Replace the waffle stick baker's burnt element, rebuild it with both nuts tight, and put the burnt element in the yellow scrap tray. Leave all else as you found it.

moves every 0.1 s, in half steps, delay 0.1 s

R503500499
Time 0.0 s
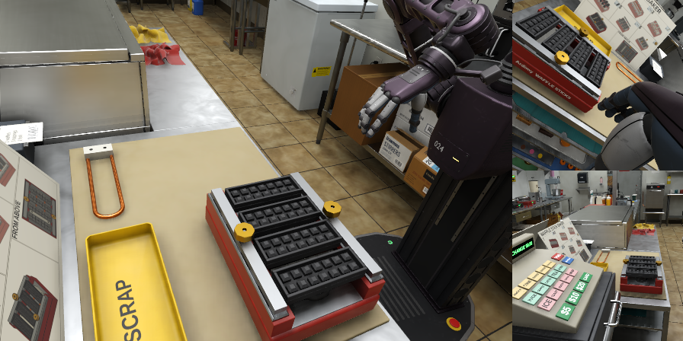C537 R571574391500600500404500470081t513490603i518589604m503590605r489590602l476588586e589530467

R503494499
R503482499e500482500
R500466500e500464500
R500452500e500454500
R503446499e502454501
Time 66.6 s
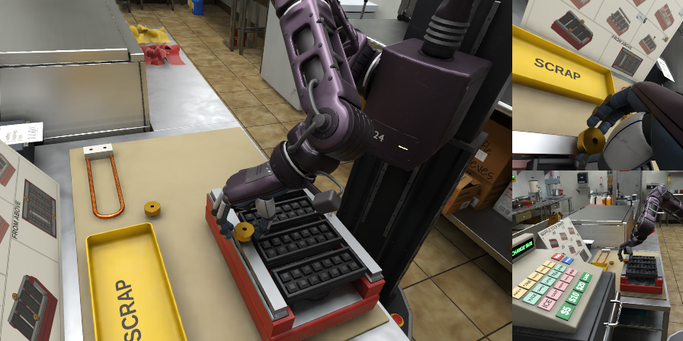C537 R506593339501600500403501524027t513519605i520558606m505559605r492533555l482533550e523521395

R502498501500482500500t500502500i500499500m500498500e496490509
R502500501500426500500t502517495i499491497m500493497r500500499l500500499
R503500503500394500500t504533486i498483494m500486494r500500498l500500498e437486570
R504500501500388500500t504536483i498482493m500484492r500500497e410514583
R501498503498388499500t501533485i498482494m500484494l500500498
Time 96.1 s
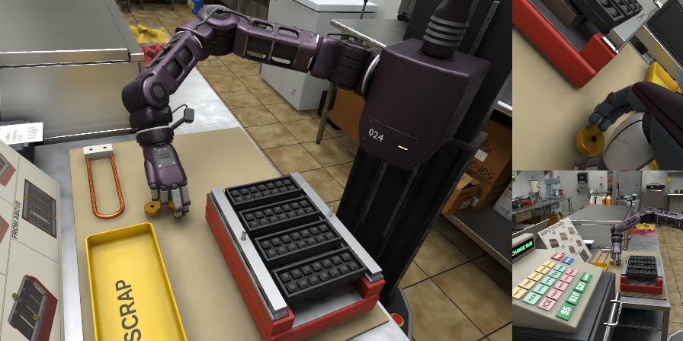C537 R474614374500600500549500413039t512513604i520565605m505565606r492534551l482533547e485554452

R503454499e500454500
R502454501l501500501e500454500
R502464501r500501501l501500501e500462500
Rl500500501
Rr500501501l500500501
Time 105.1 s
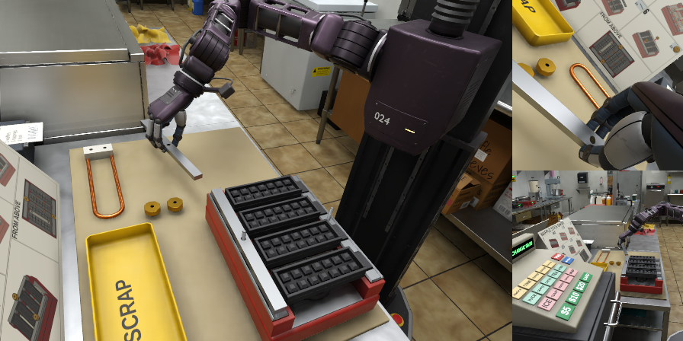C537 R463605405498600500416498446013t513527605i519553605m505553605r491535547l482535543e494550484

R484562509502520501500e489516483
R495540502t500511497i500495499m500494498r500501500e494516489
R503520499t500504499i500498499m500498499
Rt500499500i500501500m500501500r500499500
R503502499t500497500i500503500m500503500r500499500
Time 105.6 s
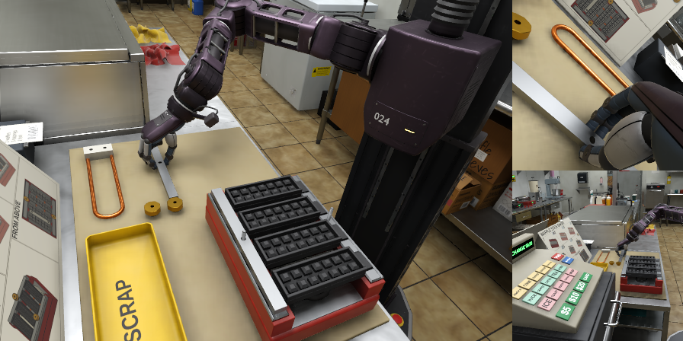C537 R460616407498600501410499457014t513526605i520553605m505553606r491536547l482535543e493552481

Rt500495500i500505500m500505500
Rt500491500i500507500m500507500r500500503l500499503
Rt500490500i500504500m500504500r500499503
R502500501t501490500r500499506l500498505
Rt501492500l500499502
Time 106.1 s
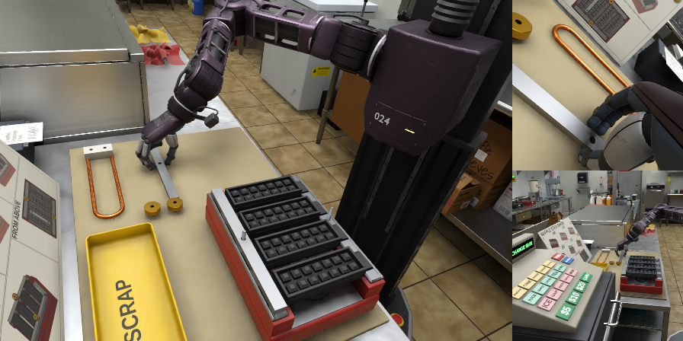C537 R460616407498600501410499457026t512522604i520560605m505560606r491534550l482534545e493552481

R503490499
R506472496r500500502l501500501
R515454478t500505500i500498500m500497499l501500503
R533446453t500515498i499494499m500493498r500501500l501500501
R549446429t500504500i500498500m500498499r500500501l500500502
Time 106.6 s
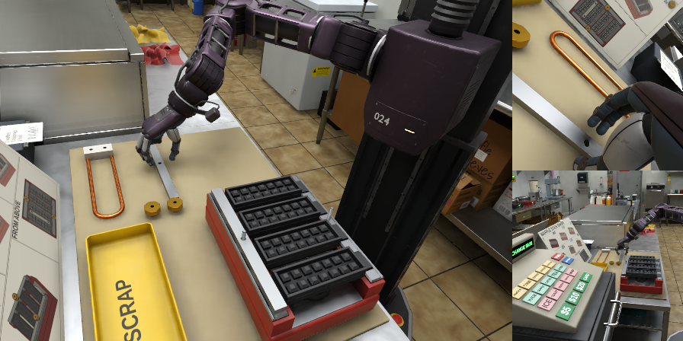C537 R462610405498600501410499457029t513517604i520559605m505559605r491534555l482533549e492550479

R558450417499502502500t499499500i500502500m500502500
R564452411e476460413
R565456409i500502500e482446401
R565458409e494428395
R566460407e507418387
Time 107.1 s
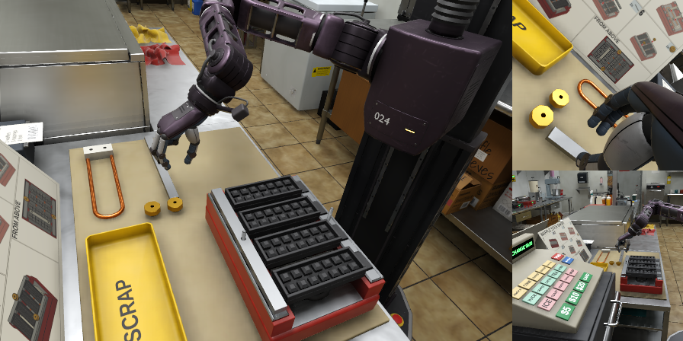C537 R476598383497600501409498458028t512519604i520560605m505559605r492534555l482533550e487538456

R566462407498500499500e523412385
R568464408e536420385
R568468408498502499500e546428387
R568470406e548450392
R566476406e556460395
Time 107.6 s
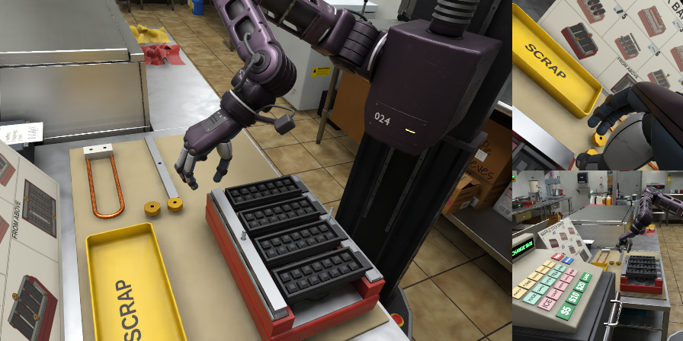C537 R491590362497600500409498458028t512519604i520560605m505559605r492534555l482533550e493522432

R566484406497500501500e560470401
R559498420e551488412
R544514442e531508437
R525518469
R511512487
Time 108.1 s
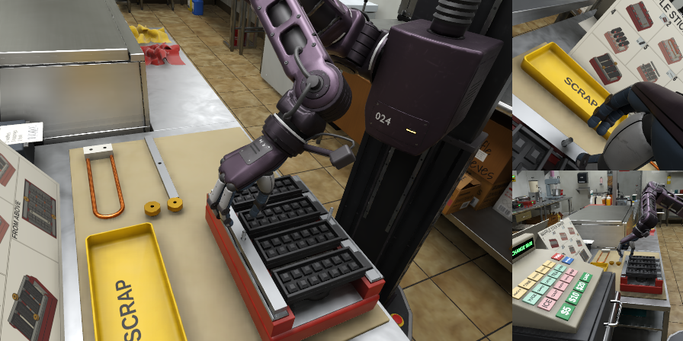C537 R506589340497600499409497459028t512519604i520560605m505559605r492534555l482533550e506517407

R505502498
hold
hold
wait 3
R500498500
hold
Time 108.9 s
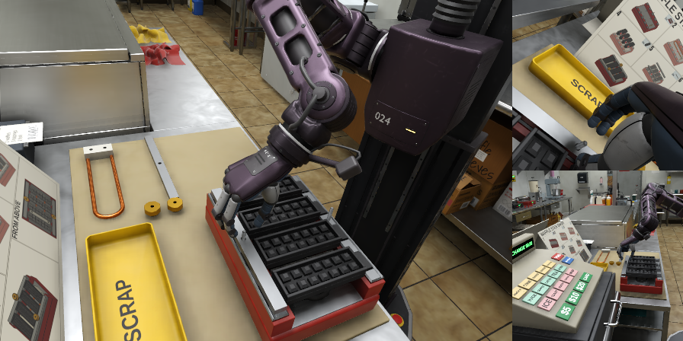C537 R506589339497600499409497459028t512519604i520560605m505559605r492534555l482533550e506518407

hold
hold
R504512501
R504526501
R504530501
R503524499
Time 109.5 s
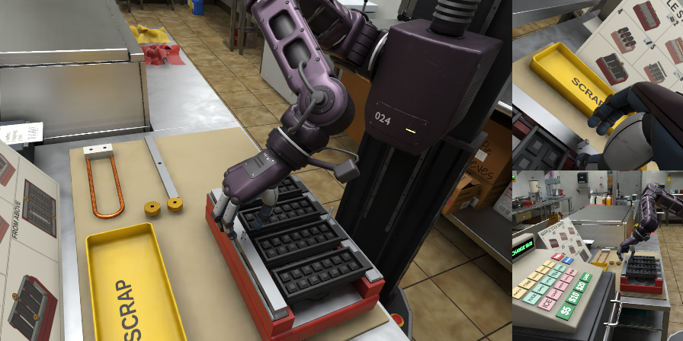C537 R506593339497600499409497459028t512519604i520560605m505559605r492534555l482533550e505520406

R503518499
R502516501
R504510501
hold
hold
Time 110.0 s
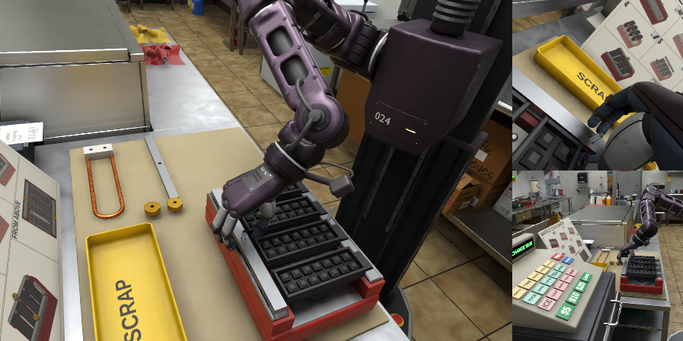C537 R506597339497600499409497459028t512519604i520560605m505559605r492534555l482533550e505522405

Rt500504500i500496500m500496500
hold
Ri500496500m500496500
Rt500503500i500496500m500496500
Rt500503500i500496500m500496500
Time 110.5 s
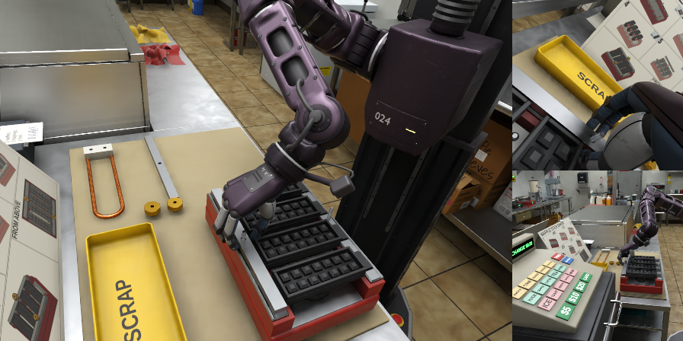C537 R506597339497600499409497459020t512523604i520555605m505555605r492534555l482533550e505522405

Rt500503500i500496500m500496500
Rt500503500i500495500m500495500
Rt500501500i500499500m500499500
Rt501506499i500497499m500497499r500500499l500500499
Rt501511497i499495498m499495497r500500497l501500498
Rt501513496i499494498
R502494501t501513496i499492498m499493497l501500498
